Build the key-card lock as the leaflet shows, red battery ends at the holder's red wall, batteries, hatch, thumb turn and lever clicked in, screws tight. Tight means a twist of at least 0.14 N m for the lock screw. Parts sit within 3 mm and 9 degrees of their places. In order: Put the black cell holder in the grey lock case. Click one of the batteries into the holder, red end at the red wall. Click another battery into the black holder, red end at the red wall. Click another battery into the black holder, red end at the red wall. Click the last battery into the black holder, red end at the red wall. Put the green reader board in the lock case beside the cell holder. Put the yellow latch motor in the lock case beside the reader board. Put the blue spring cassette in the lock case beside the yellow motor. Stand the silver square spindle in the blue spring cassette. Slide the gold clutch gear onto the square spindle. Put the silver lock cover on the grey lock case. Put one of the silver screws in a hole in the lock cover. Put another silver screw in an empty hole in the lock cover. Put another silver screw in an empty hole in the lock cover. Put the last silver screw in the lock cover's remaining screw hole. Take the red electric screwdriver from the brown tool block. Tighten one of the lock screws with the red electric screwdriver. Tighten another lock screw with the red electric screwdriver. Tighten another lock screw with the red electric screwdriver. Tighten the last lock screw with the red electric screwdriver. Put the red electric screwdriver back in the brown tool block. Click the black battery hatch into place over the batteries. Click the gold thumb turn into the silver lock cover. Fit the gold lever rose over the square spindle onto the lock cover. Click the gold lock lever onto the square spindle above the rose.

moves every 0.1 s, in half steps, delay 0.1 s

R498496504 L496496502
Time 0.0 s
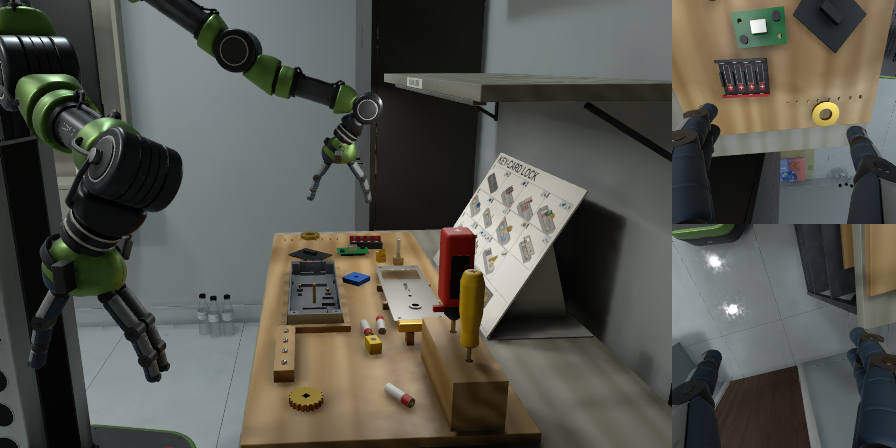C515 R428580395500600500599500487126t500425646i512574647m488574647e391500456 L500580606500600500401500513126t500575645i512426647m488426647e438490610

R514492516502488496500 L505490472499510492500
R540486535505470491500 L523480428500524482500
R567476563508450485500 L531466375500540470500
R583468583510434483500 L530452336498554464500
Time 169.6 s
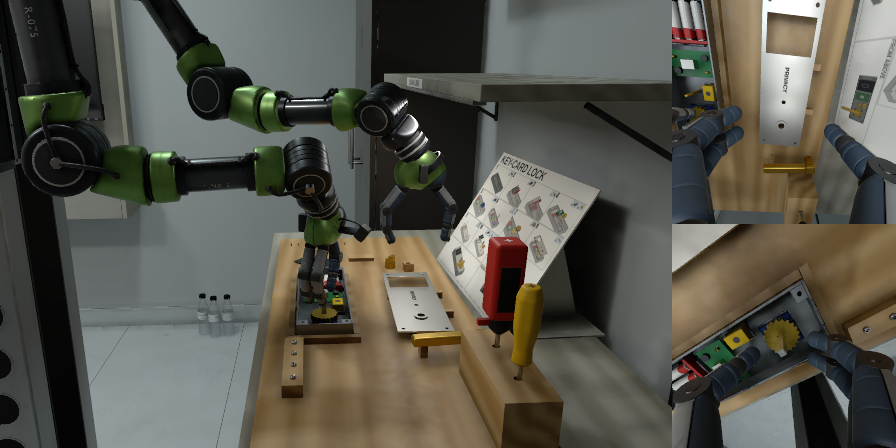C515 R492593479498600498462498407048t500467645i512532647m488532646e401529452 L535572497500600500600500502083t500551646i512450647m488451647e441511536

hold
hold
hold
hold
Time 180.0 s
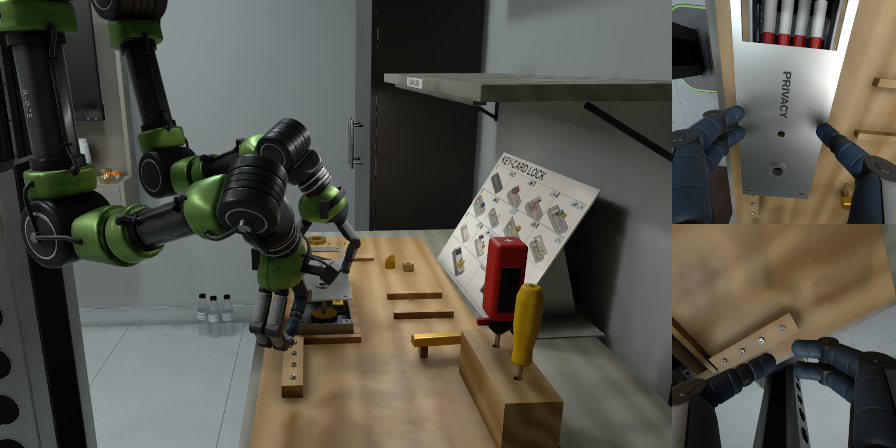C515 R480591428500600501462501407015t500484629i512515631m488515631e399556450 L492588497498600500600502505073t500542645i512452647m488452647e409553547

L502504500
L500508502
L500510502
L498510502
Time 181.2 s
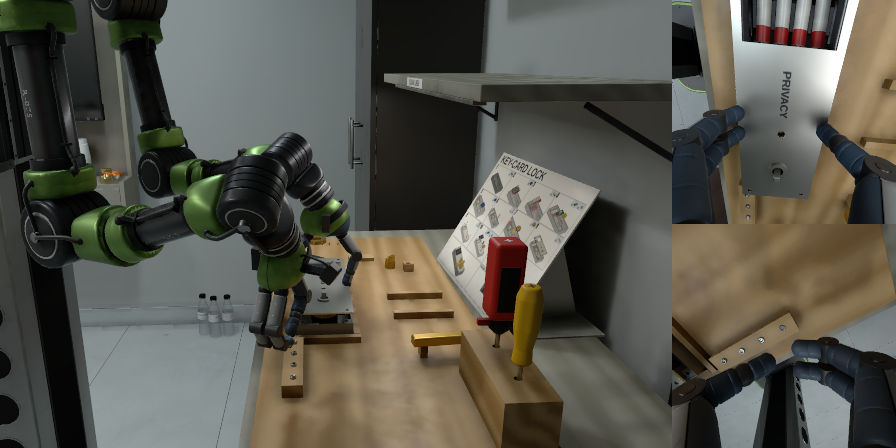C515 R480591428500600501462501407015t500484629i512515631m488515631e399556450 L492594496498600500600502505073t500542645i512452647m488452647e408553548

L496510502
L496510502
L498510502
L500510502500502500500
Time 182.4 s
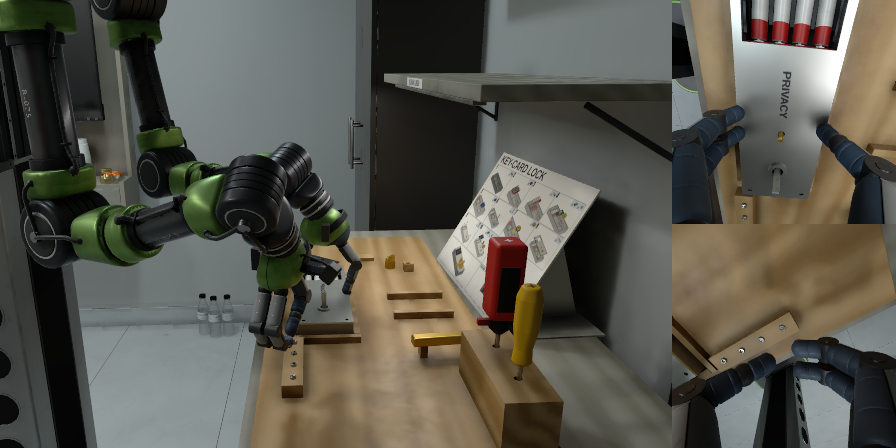C515 R480591428500600501462501407015t500484629i512515631m488515631e399556450 L492598496498600500600502505073t500542645i512452647m488452647e408553548

Lt500483498i500515499m500515499
L496504502t500499501i500504500m500504500
L496502502t500509501i500497500m500497500
L496498502t500512500i500495499m500495499
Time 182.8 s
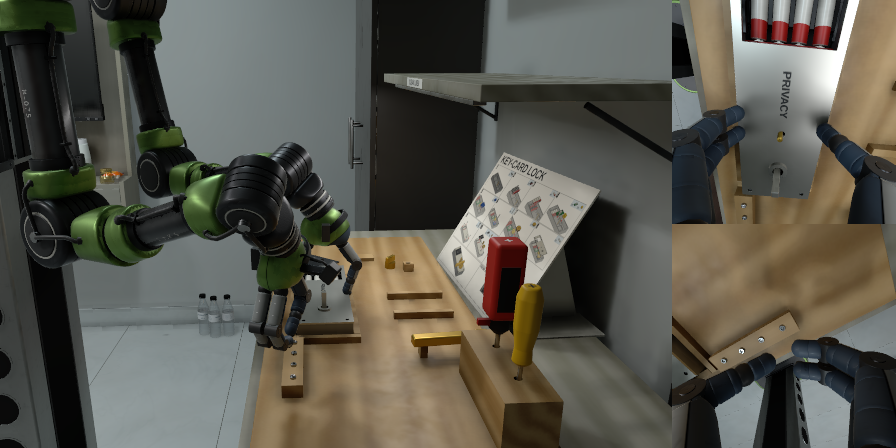C515 R480591428500600501462501407015t500484629i512515631m488515631e399556450 L492598496498600500600502505073t500543645i512452647m488452647e408553548

L498490502t500513500
L498482502t500511499
L498474502t500504500i500499500m500499500
L498474502t500499500
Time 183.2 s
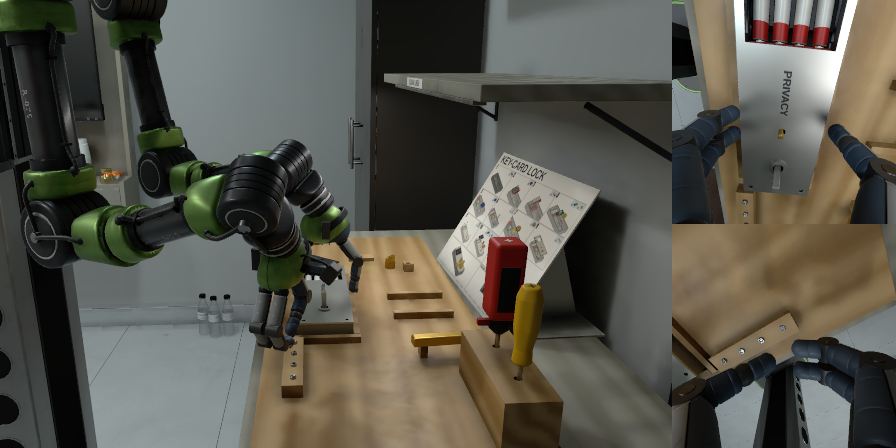C515 R480591428500600501462501407015t500484629i512515631m488515631e399556450 L492596496498600500600502505092t500556645i512448646m488448646e408553548

L498480502t500497500
hold
hold
L498498502
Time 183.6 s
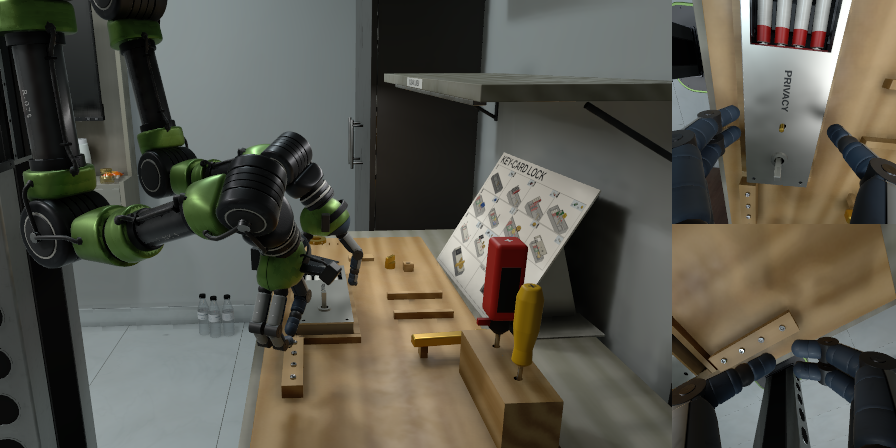C515 R480591428500600501462501408015t500484629i512515631m488515631e399556450 L492594496498600500600502505089t500554645i512448646m488448646e409553548

hold
L498500502t500499500i500501500m500501500
L496506503t500493500i500505500m500505500
L496514503500502498500t500498500i500502500m500502500
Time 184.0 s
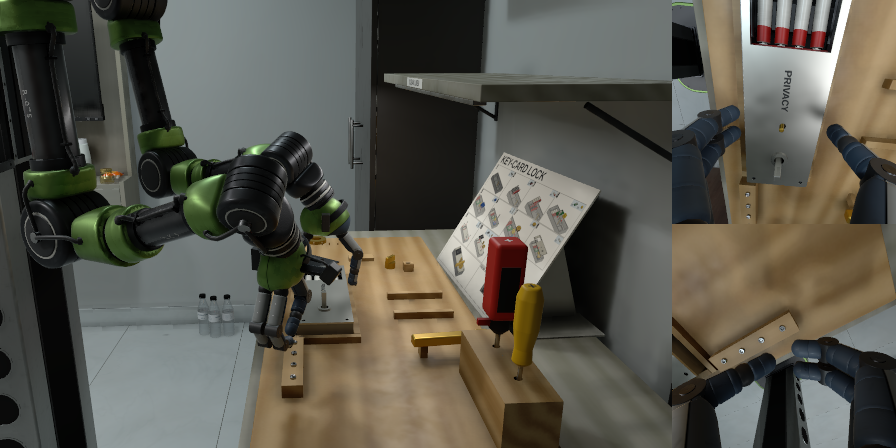C515 R480591428500600501462501407015t500484629i512515631m488515631e399556450 L492594496498600500600502505088t500553645i512448646m488448646e409553548

L496520503t500492500i500507500m500507500
L498522502t500502500i500499500m500499500
L498520502t500502500i500499500m500499500
L498516502
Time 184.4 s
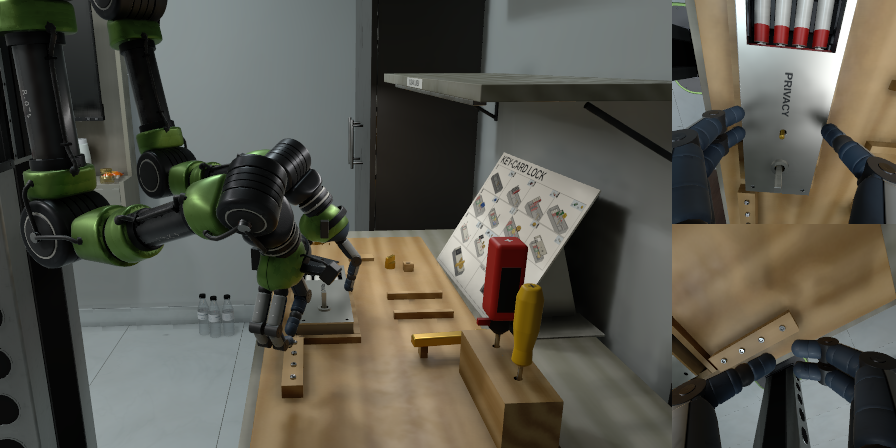C515 R480591428500600501462501407015t500484629i512515631m488515631e399556450 L492597497498600500600502504079t500548645i512452646m488452646e408553548

L498510502
hold
hold
Lt500495500i500505500m500505500
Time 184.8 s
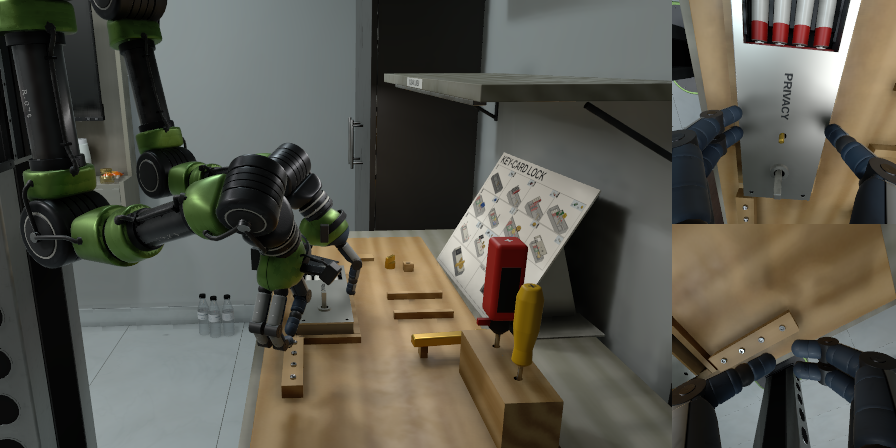C515 R480591428500600501462501407015t500484629i512515631m488515631e399556450 L492599497499600500600501504084t500551645i512450646m488450646e407553549

Lt500494500
Li500506500m500506500
Lt500494500i500506500m500506500
Lt500494500i500501500m500506500
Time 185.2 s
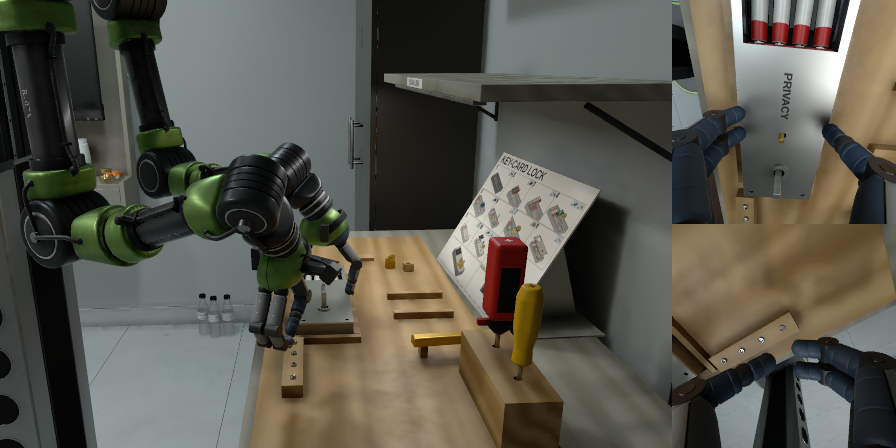C515 R480591428500600501462501407015t500484629i512515631m488515631e399556450 L492599497499600500600501504078t500548645i512453646m488453646e407553548

Lm500501500
Lt500494500
Lt500494500
hold
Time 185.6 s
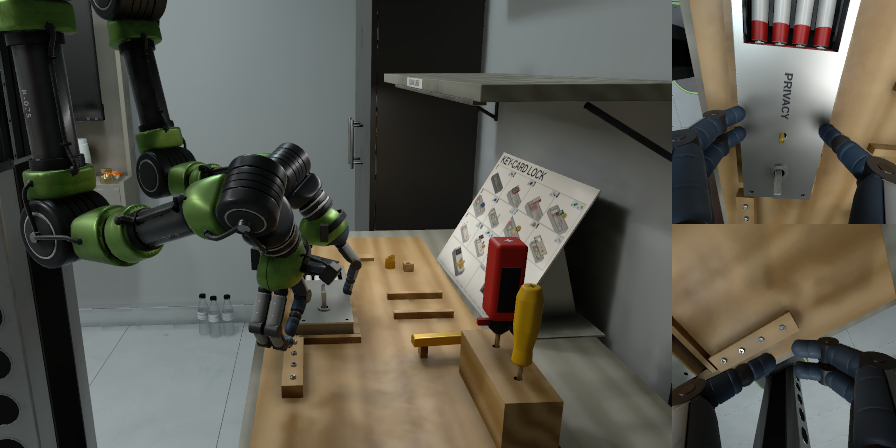C515 R480591428500600501462501407015t500484629i512515631m488515631e399556450 L492599497499600500600501504074t500544645i512453646m488453646e407553549

Lt500499501
Lt500490499i500508500m500508500
Lt500481498i500516500m500516500
Lt500474495i500521498m500521498
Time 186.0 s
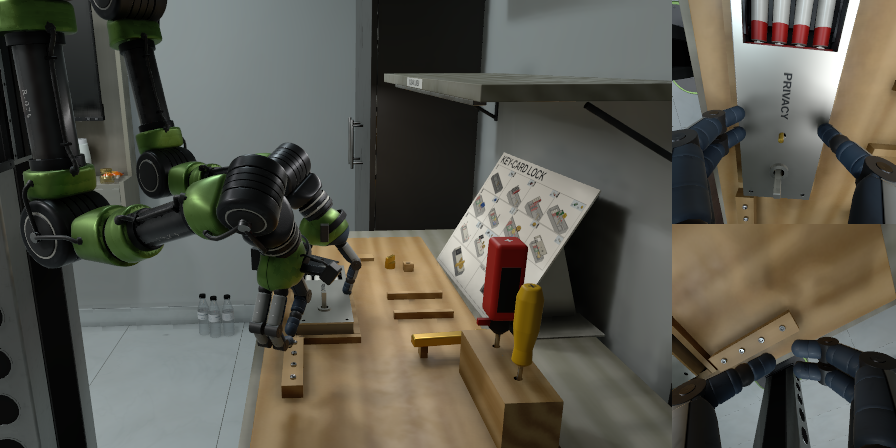C515 R480591428500600501462501407015t500484629i512515631m488515631e399556450 L492598497499600500600501504073t500544645i512453646m488453646e407553549

hold
Lm500521498
Li500521498
hold
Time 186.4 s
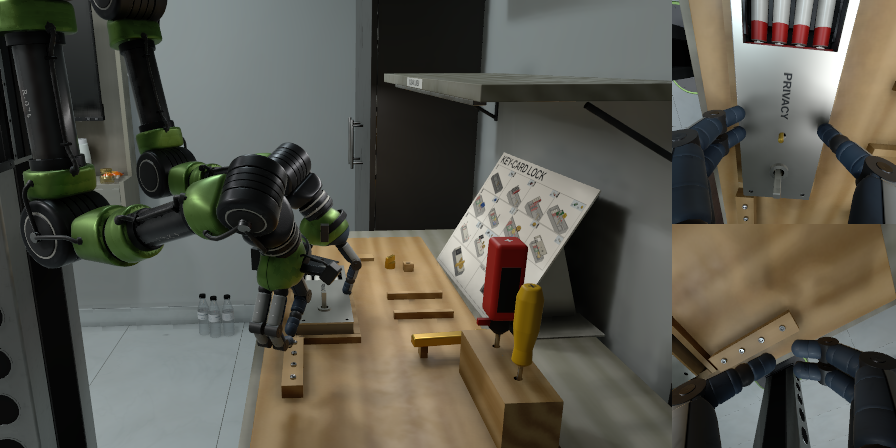C515 R480591428500600501462501407015t500484629i512515631m488515631e399556450 L492598497499600500600501504073t500543645i512453646m488453646e407553548

hold
L496498503500498500500
L494492503500496500500
hold
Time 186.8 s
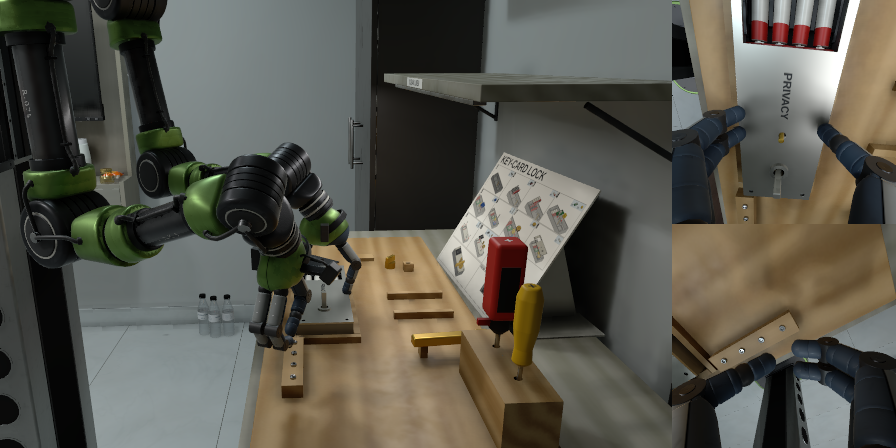C515 R480591428500600501462501407015t500484629i512515631m488515631e399556450 L492598497499600500600501505073t500543645i512453646m488453646e407553548

hold
L498492500500502500500
L500496500
L500500502
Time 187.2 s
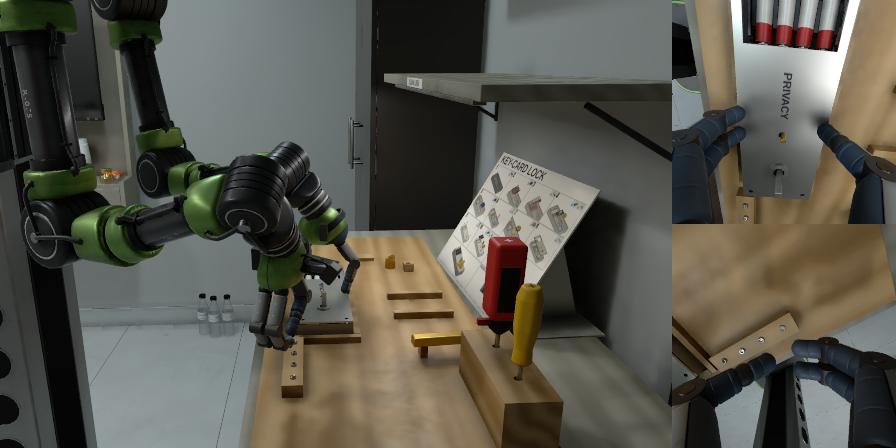C515 R480591428500600501462501407015t500484629i512515631m488515631e399556450 L492598497498600500600502505073t500543645i512453646m488453646e407553549

L500502502
L498502502
hold
hold
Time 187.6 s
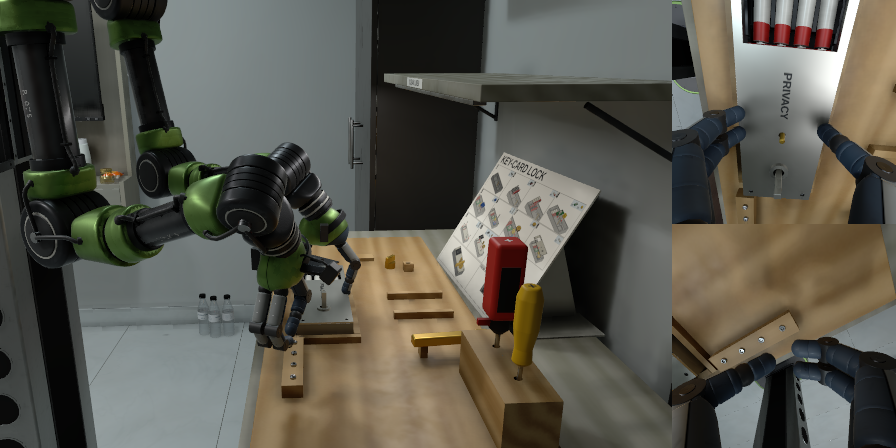C515 R480591428500600501462501407015t500484629i512515631m488515631e399556450 L492598497499600500600501505073t500543645i512453646m488453646e407553549

hold
hold
L498502502
hold
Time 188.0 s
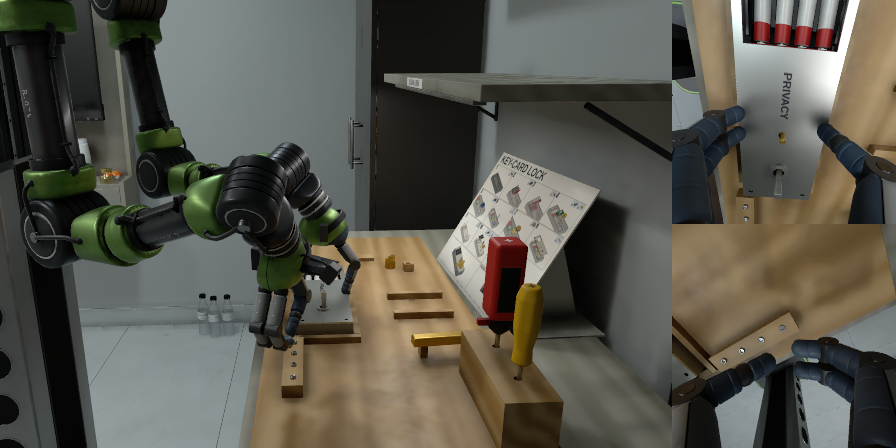C515 R480591428500600501462501407015t500484629i512515631m488515631e399556450 L492598497499600500600501505073t500543645i512453646m488453646e407553549

hold
L498498502500498500500
L498494502
hold
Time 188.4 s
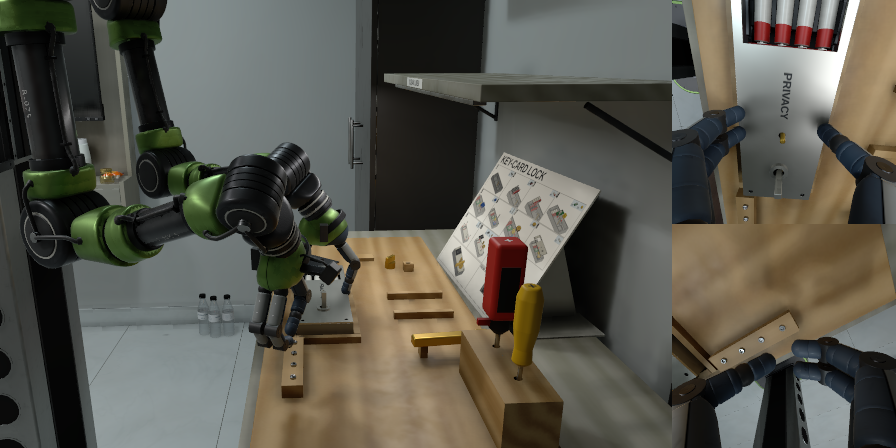C515 R480591428500600501462501407015t500484629i512515631m488515631e399556450 L492598497499600500600501505073t500543645i512453646m488453646e407553549

hold
L500494502498502500500
L500496502
L498500502
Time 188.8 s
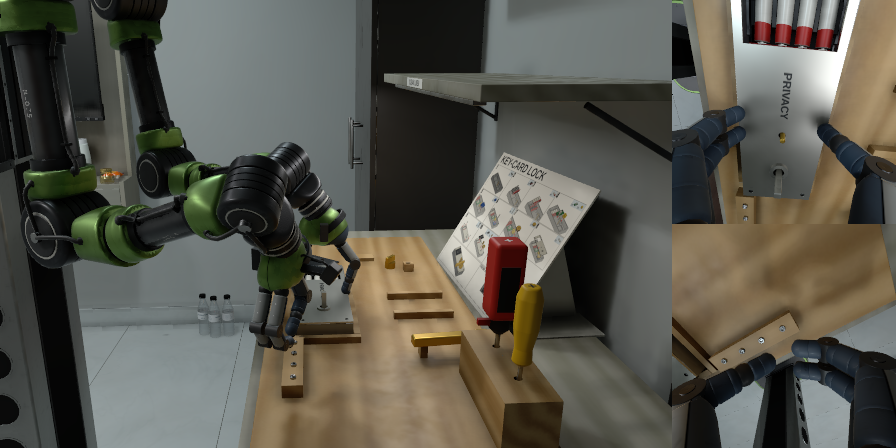C515 R480591428500600501462501407015t500484629i512515631m488515631e399556450 L492598497498600500600502505073t500543645i512453646m488453646e407553549

L498502502
hold
hold
Li500521498m500521498
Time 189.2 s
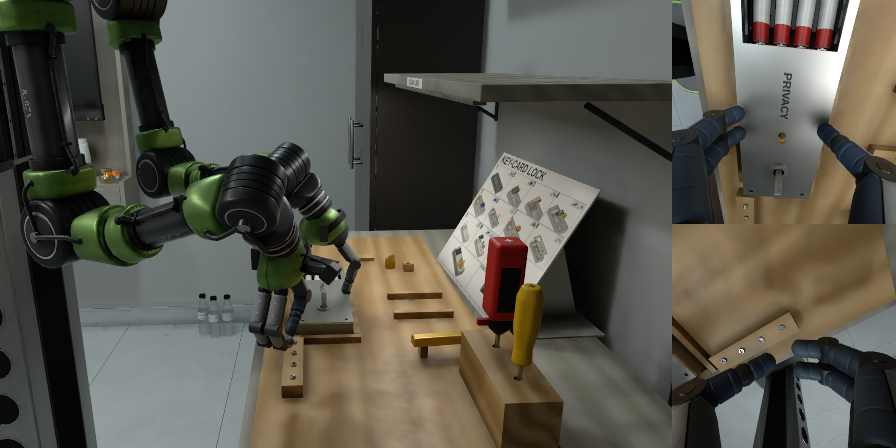C515 R480591428500600501462501408015t500484629i512515631m488515631e399556450 L492598497499600500600501505073t500543645i512453646m488453646e407553549

Lt500483498i500515499m500515499
Lt500498500i500504500m500504500
Lt500509500i500496500m500496500
Lt500511500i500495500m500495500
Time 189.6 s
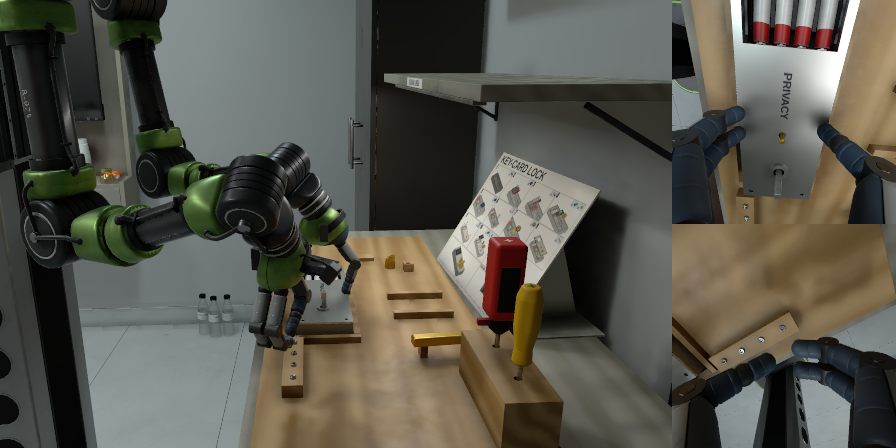C515 R480591428500600501462501407015t500484629i512515631m488515631e399556450 L492598497499600500600501505073t500543645i512453646m488453646e407553549

Lt500512500i500494500m500494500
Lt500509500i500496500
Lt500506500i500499500m500499500
Lt500500501
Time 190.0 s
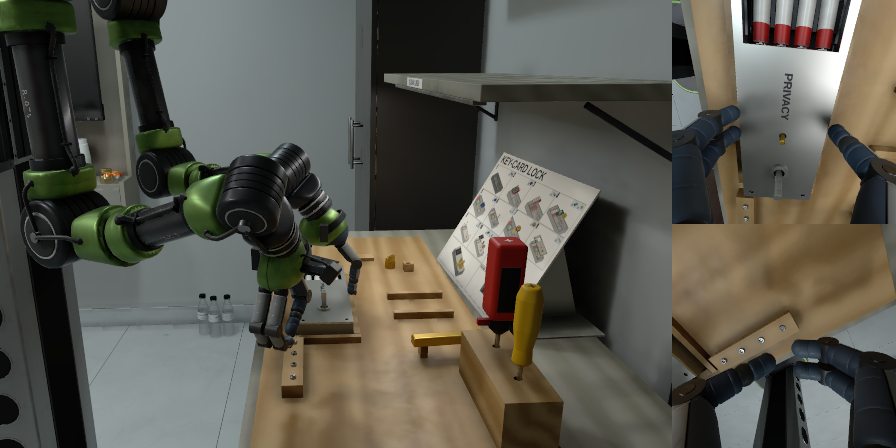C515 R480591428500600501462501407015t500484629i512515631m488515631e399556450 L492599497499600500600501505091t500555645i512448647m488448647e407553549

L498496500t500497500
L498492500
L498484500
L498478502t500499500
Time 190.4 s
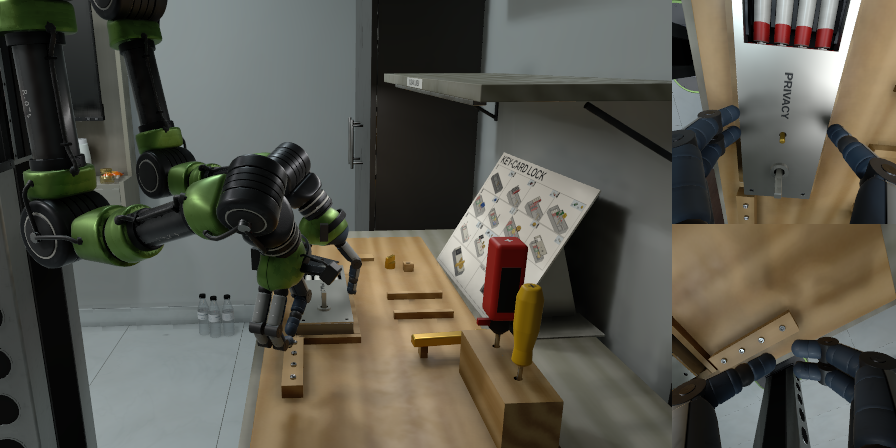C515 R480591428500600501462501407015t500484629i512515631m488515631e399556450 L492598497498600500600502505089t500554645i512448647m488448647e407553549

L498474502
L498474502
L498480502
hold
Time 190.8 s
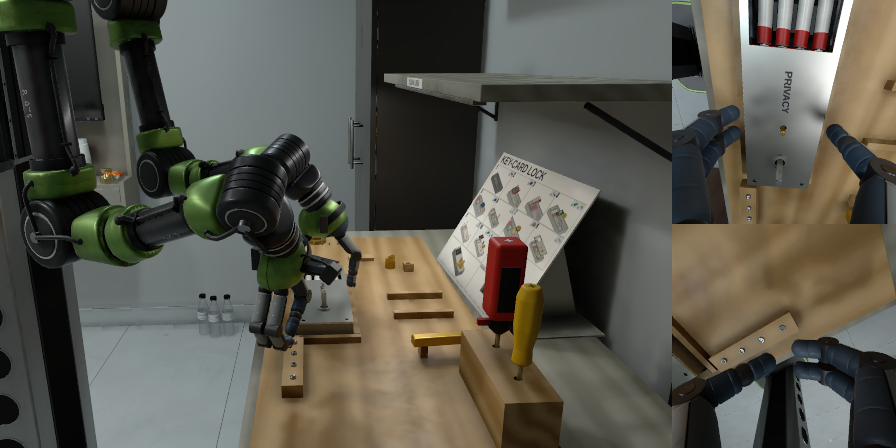C515 R480591428500600501462501407015t500484629i512515631m488515631e399556450 L492594497499600499600501505088t500553645i512448647m488448647e407553549

hold
hold
R498504502498500500500 L497498538502492500500t500495500i500504500m500504500
R498510502496500502500 L499496576502482500500t500488500i500512500m500512500
